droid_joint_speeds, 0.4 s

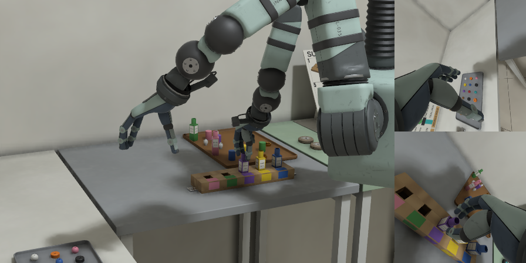R joints 144 -8 18 136 39 8 66, 412 -225 879, 0 0 -100, 68 -73 0, 30, tips 12 17 105, 20 60 105, 5 60 105, -9 35 50. L joints 170 -13 -36 129 -34 -11 -11, 433 289 1053, 0 0 -100, -100 0 0, 81, tips 13 10 103, 18 -89 104, 3 -89 105, -11 -90 102. Torso joints 680. Base. Camera -109 1373 1444, 36 -89 -29, -92 -38 0

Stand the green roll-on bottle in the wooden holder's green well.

[0.19, 0.35, -0.30, -0.23, -0.14, -0.09, -0.74, 0.62, 0.000, 0.000, 0.000, 0.000, 0.000, 0.000, 0.000, 0.000, 0.000, 0.000, -0.003, 0.011, -0.01, 0.00, 0.00, -0.01, 0.00, 0.00, 0.01, 0.00, 0.000, 0.000, 0.000, 0.000, 0.000, 0.000, 0.000, 0.000, 0.000, 0.000, 0.000, 0.000, 0.000, 0.000, 0.000, 0.000]
